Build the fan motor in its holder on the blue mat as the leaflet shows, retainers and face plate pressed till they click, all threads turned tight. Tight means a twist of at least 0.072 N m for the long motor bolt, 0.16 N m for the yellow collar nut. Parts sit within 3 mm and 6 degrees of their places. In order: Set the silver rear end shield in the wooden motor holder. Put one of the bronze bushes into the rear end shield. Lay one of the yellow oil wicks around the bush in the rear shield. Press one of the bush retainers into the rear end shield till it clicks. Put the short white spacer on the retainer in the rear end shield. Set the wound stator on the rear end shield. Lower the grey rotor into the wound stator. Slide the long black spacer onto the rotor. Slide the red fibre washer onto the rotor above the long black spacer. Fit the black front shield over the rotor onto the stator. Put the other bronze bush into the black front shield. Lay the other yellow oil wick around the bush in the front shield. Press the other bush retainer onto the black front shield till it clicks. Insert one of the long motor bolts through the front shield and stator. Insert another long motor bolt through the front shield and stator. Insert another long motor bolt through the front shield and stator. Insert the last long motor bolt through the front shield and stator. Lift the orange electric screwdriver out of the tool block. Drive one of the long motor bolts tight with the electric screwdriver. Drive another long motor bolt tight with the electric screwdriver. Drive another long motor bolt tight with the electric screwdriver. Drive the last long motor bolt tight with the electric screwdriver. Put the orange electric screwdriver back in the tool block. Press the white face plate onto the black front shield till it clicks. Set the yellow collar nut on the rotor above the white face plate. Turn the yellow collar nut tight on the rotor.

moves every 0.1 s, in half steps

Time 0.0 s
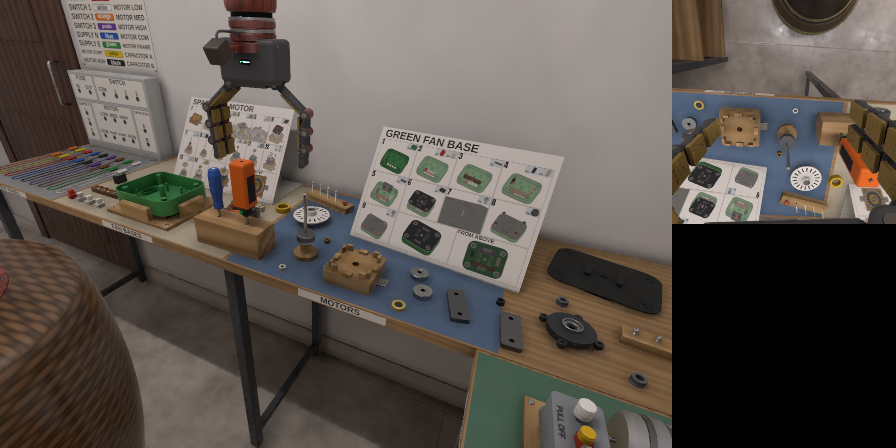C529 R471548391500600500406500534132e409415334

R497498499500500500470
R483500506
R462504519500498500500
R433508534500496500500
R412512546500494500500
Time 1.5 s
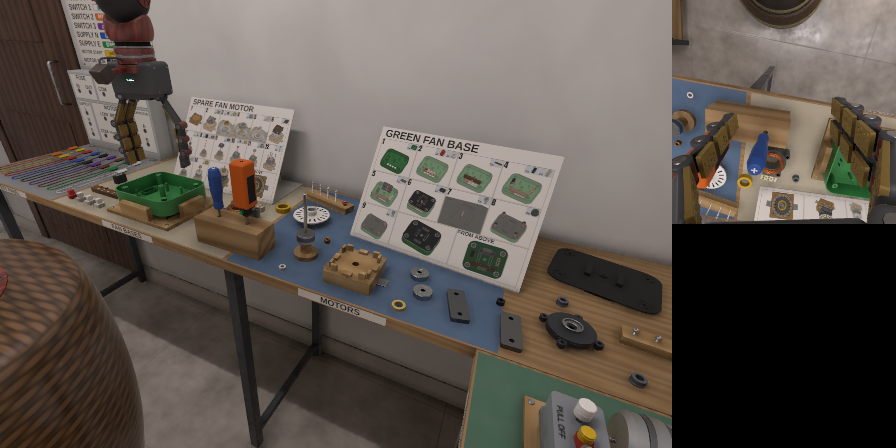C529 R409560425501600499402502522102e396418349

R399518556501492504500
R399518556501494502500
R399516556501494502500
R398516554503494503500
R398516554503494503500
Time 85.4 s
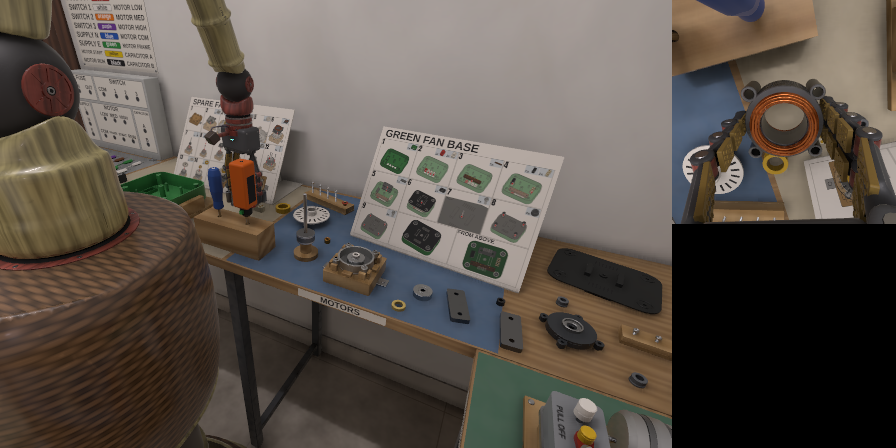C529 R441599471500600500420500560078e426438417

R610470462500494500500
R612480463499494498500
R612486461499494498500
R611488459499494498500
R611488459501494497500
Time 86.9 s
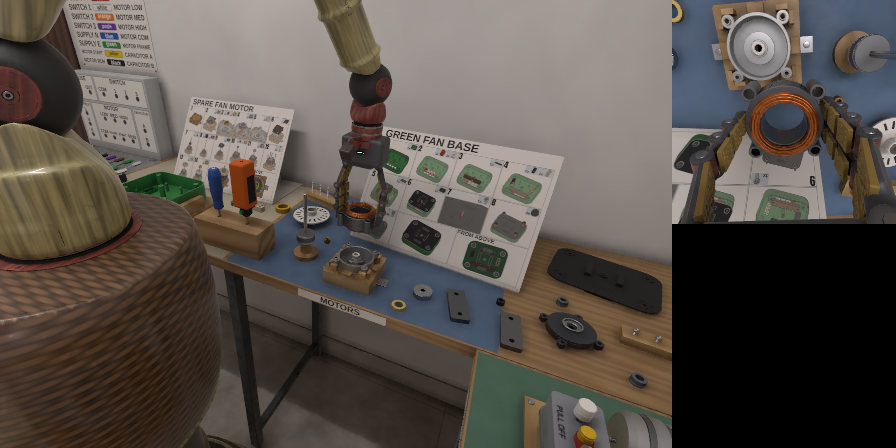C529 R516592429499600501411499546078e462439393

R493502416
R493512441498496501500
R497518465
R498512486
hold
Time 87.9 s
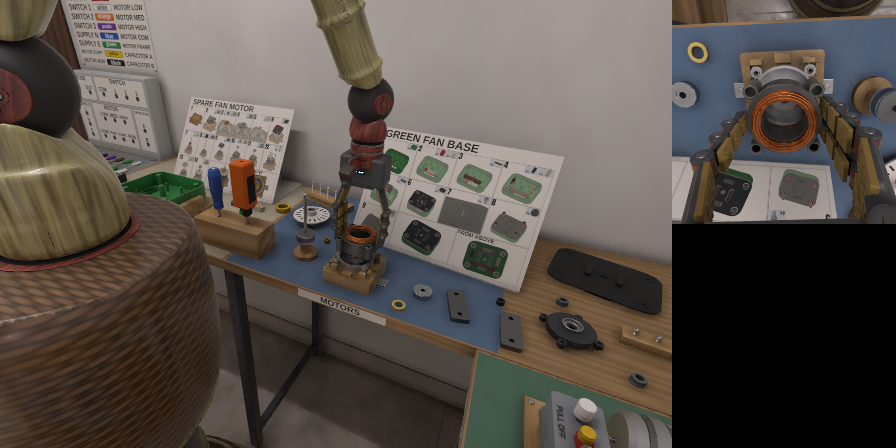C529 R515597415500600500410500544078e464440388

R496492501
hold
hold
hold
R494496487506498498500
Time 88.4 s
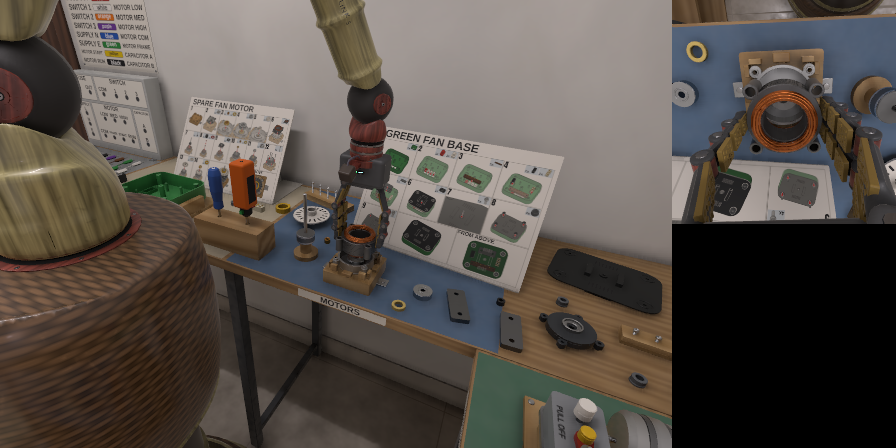C529 R515597415500600500410500544078e464440388

R491500478510496497500
R489500478508496498500
hold
hold
hold
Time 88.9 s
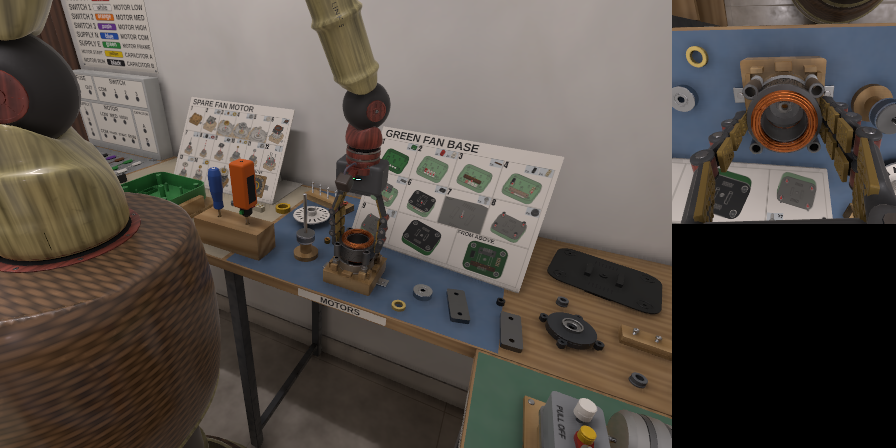C529 R514598412501600505409499541078e463439385

hold
R497492499
R497496497
R497502497
R497504499
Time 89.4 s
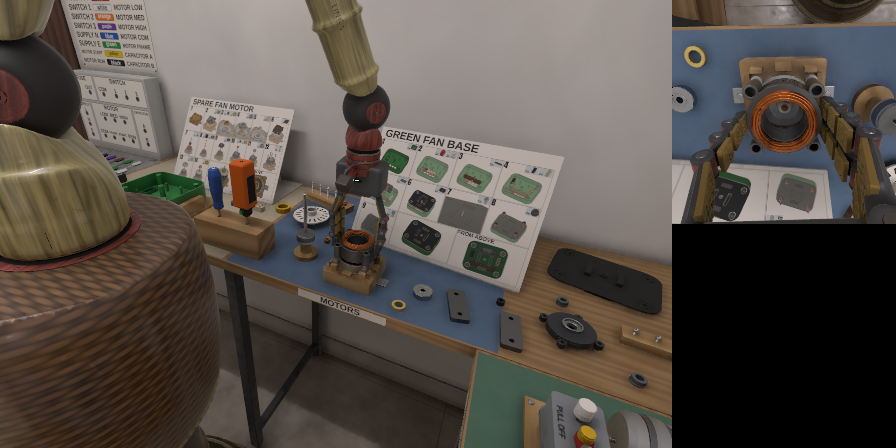C529 R514599412501600505409499541078e464440385

R498502501
R498504501
R498510501
R498514501
R500492500500500500500
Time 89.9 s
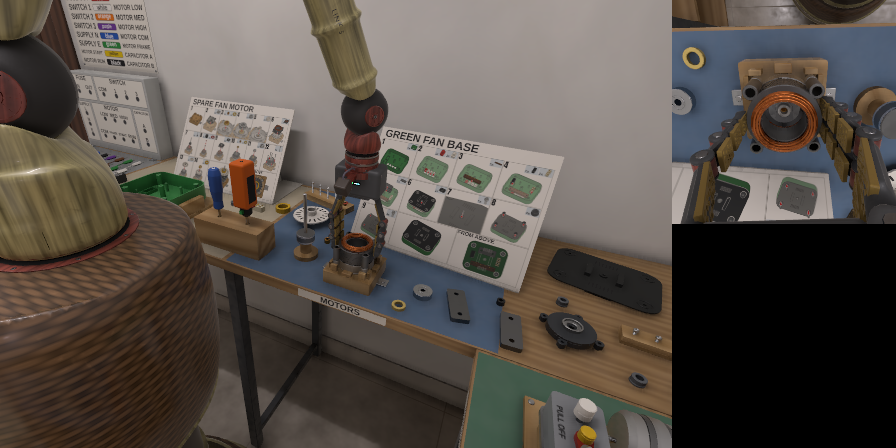C529 R514600412502600504409500542078e465441386

R500482500500500500500
hold
hold
hold
hold
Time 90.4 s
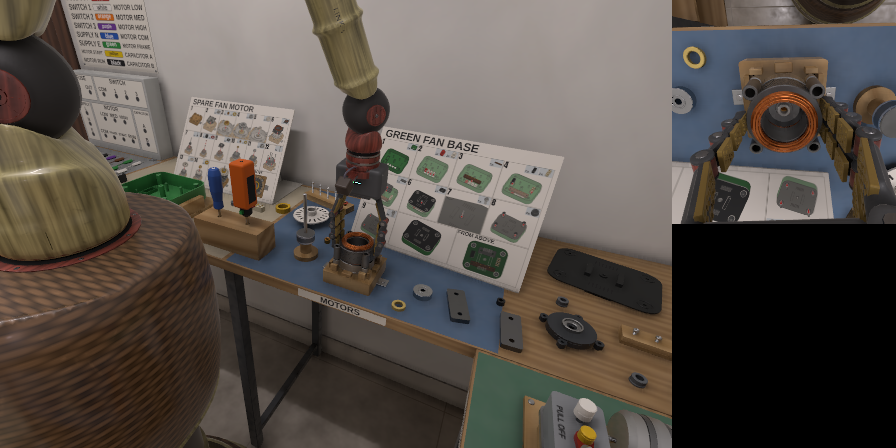C529 R514600412501600504409499542078e464440386

R498490501502500499500
hold
R498494501
R498496501
R498498501
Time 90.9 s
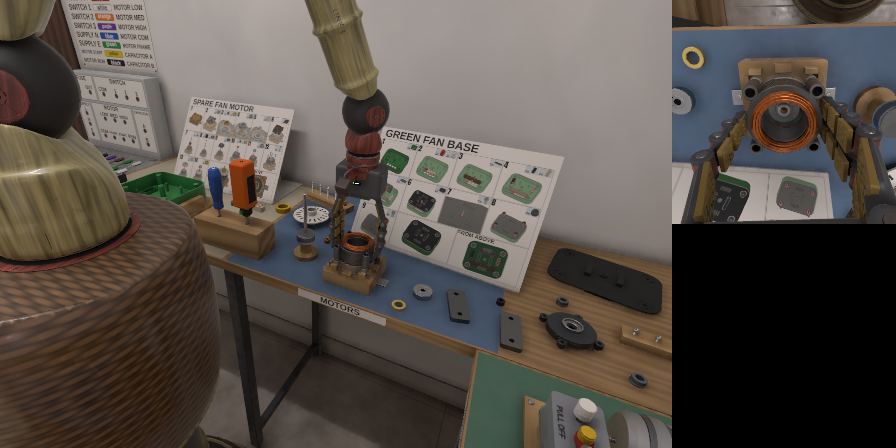C529 R514600412501600504409499542078e465441386

R499500503
R498500501
R500502500
R500504500
hold
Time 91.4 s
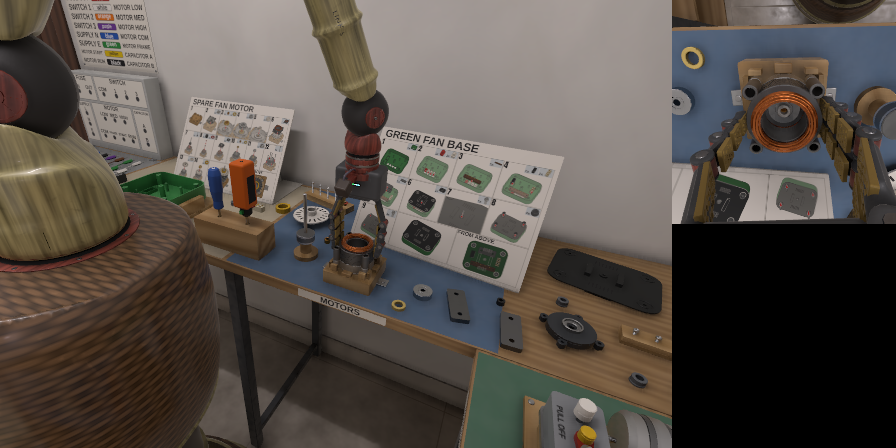C529 R514601412501600504409500542078e465441386

hold
R500492500
hold
hold
hold
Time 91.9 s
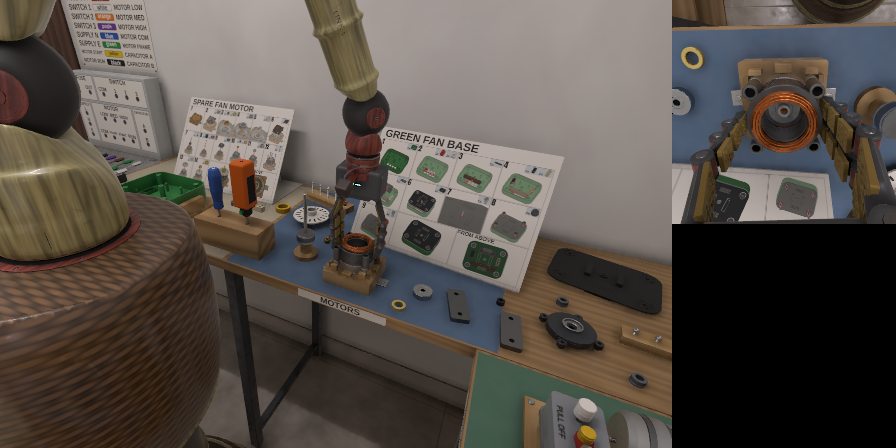C529 R514601412501600504409499541078e465441386

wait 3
R501494502
hold
R501498502
R501502502
R501504502
R501506502
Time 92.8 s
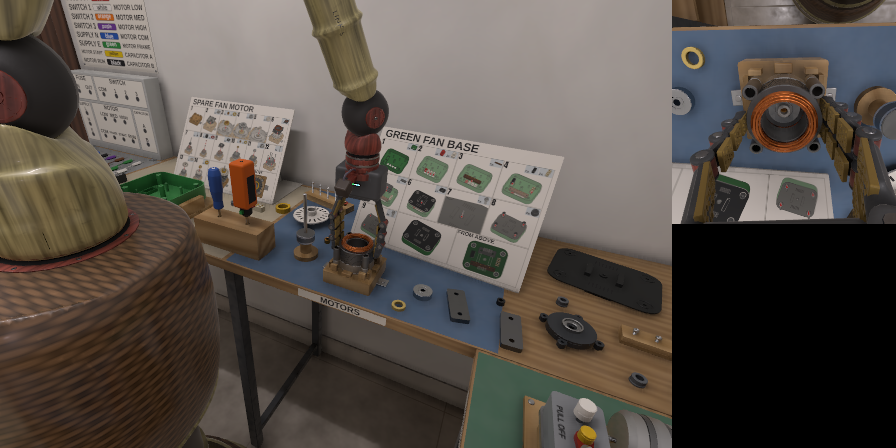C529 R514601412501600504409500542078e465441386

hold
R500492500500500500500
hold
hold
hold
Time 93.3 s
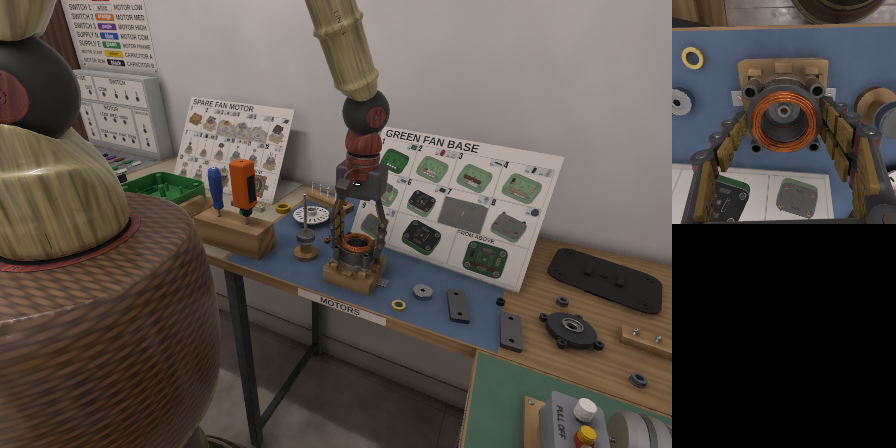C529 R514601412501600504409499542078e465441386

hold
hold
R501492502502500499517
R501496502
hold
hold
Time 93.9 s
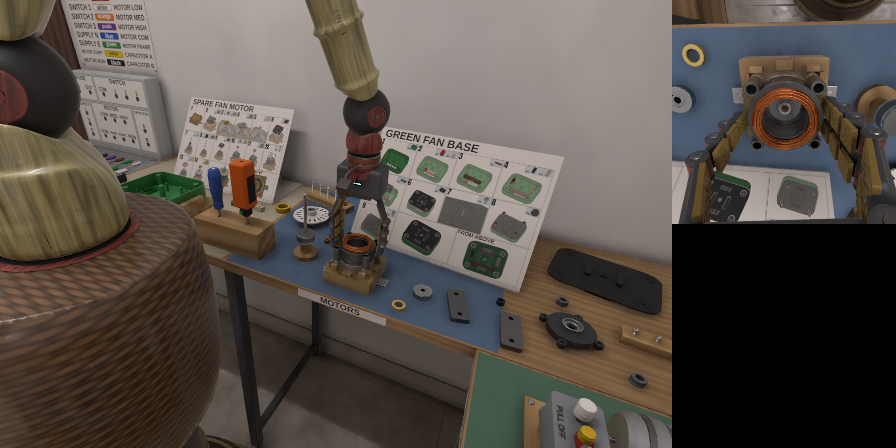C529 R515601413501600504409499541087e465441386

hold
R495498497
hold
hold
hold
hold
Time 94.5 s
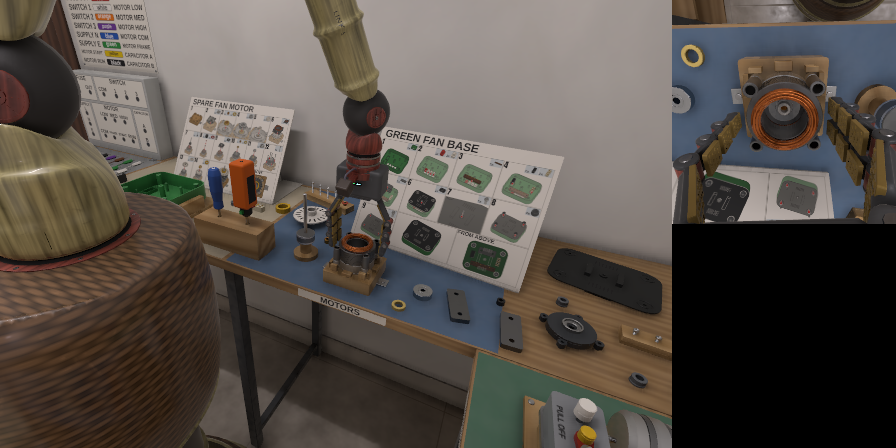C529 R514601413501600505409499542095e465441386

R497472499500500500460
R496446499500500500460
R489414506500500500460
R475402513498500501500
R457402529496502501500
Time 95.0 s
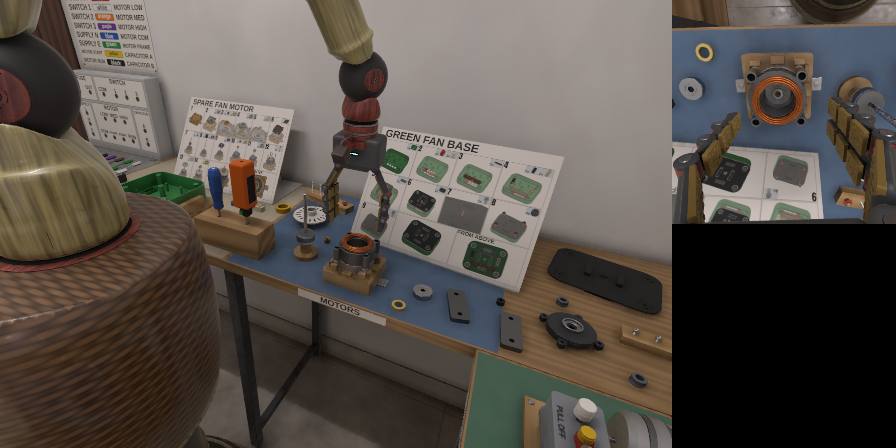C529 R511584415502600504409500542095e456432383

R438416541
R423434553497502503500
R416448557497500503500
R419464554497500503460
R427474547497500503460
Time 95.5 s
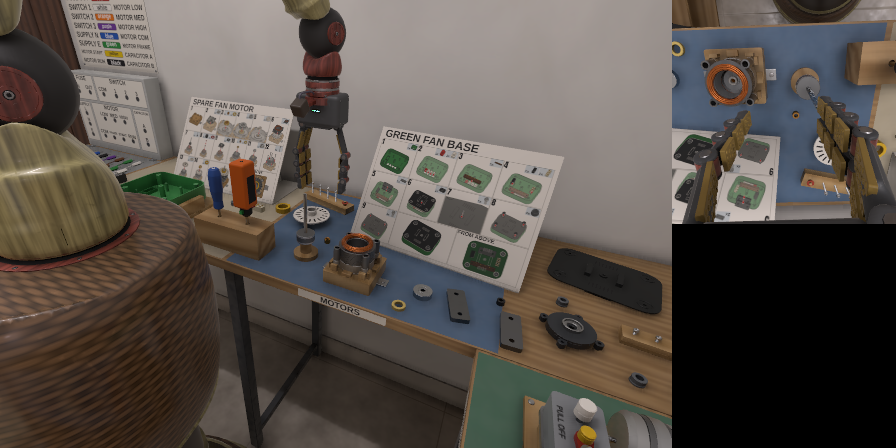C529 R493570428501600501410501543070e439423383

R443482538499502503460
R458488526501502502460
R475494513501500502467
hold
hold
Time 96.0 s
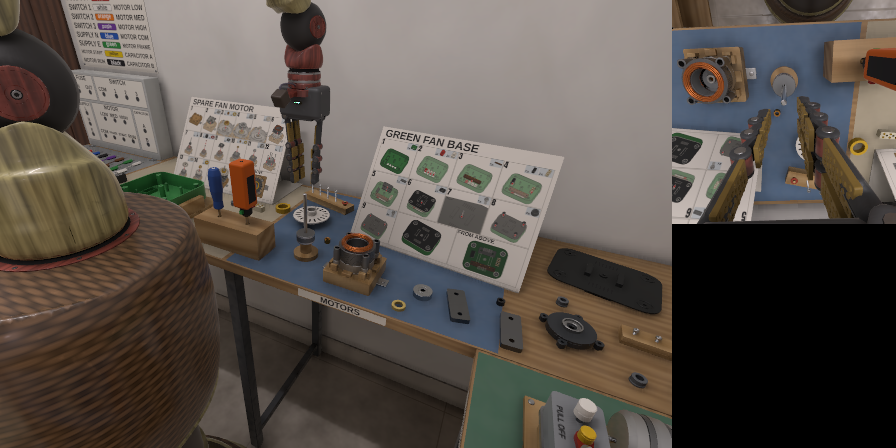C529 R485569433501600500410501543029e434421384

hold
hold
R500514500
R498532501
R497550499
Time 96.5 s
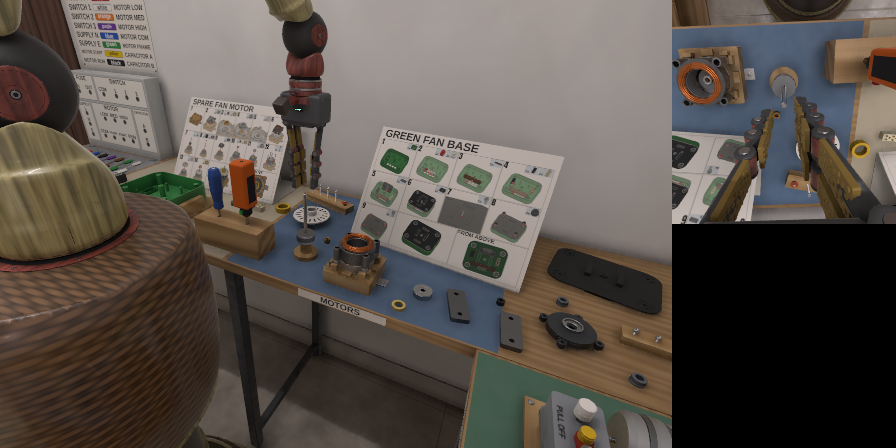C529 R485573433500600500410500543024e436423386

R497554499
R499546496
R499534496
R499518498
R497510499
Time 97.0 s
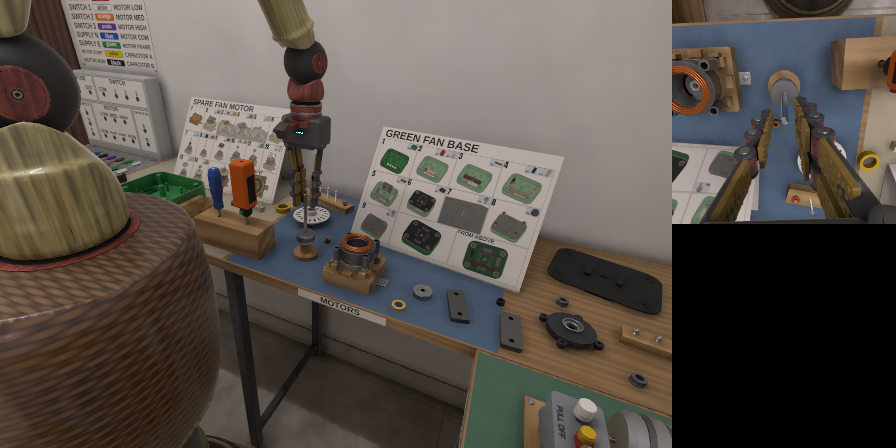C529 R485583433500600500410500543024e441428391

hold
hold
hold
R497496499500500500476
hold
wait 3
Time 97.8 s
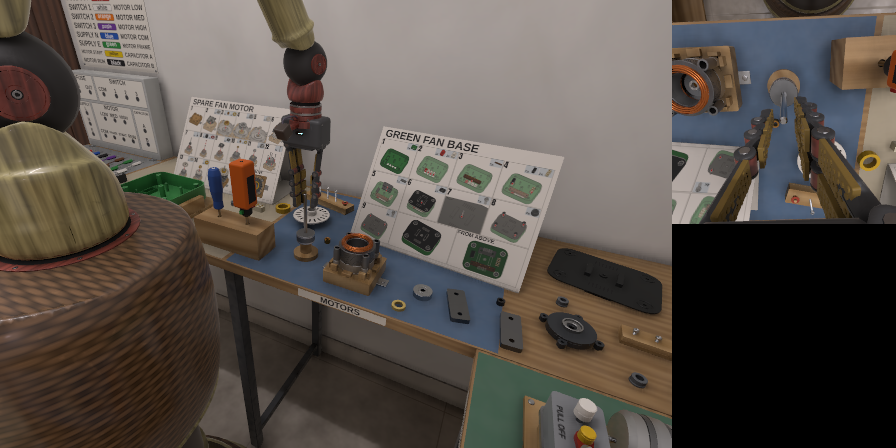C529 R485584433500600500410500543022e442428391

hold
hold
hold
hold
hold
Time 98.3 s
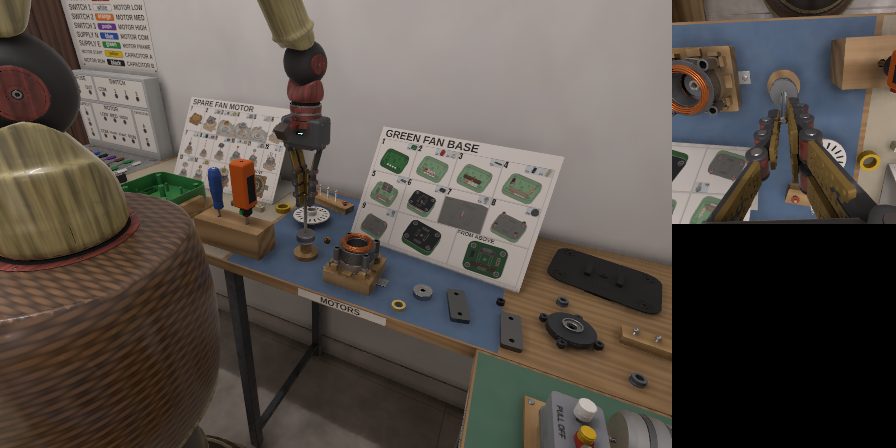C529 R485584433500600500410500543007e442428391

hold
hold
hold
hold
R499476498
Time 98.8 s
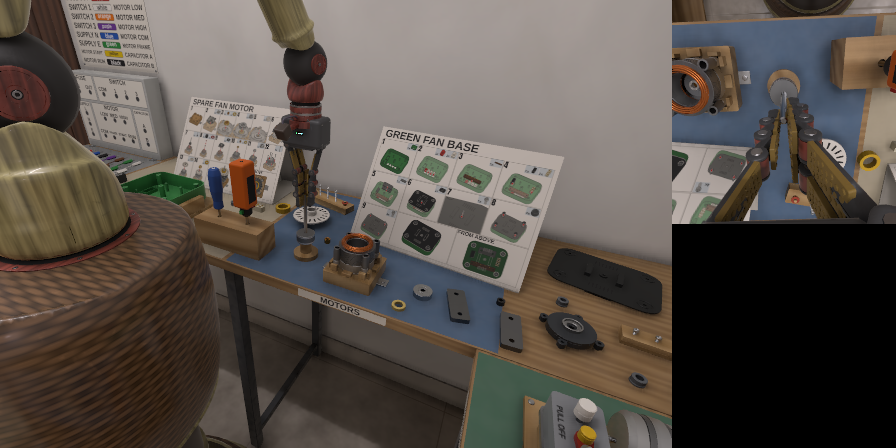C529 R485583433500600500410500543007e442428391

R499454498
R499424498
R500406494
R517400486
R534408476
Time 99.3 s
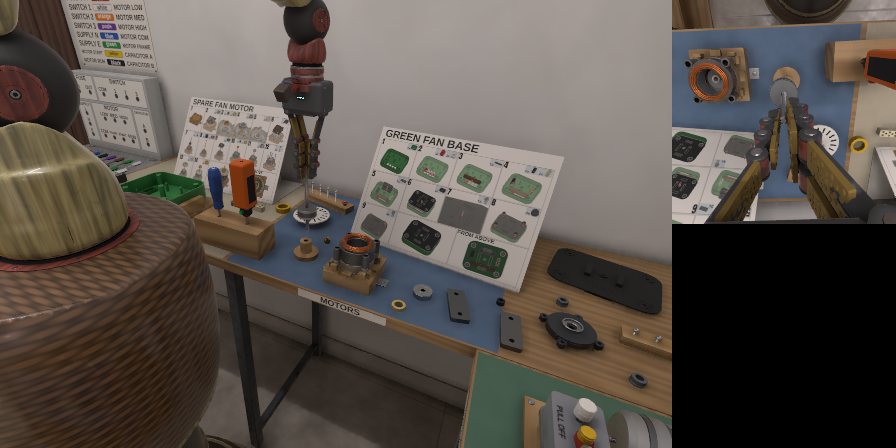C529 R486566432500600500410500543007e433420382

R558430464
R575450452
R583472444
R583482445
R570494450
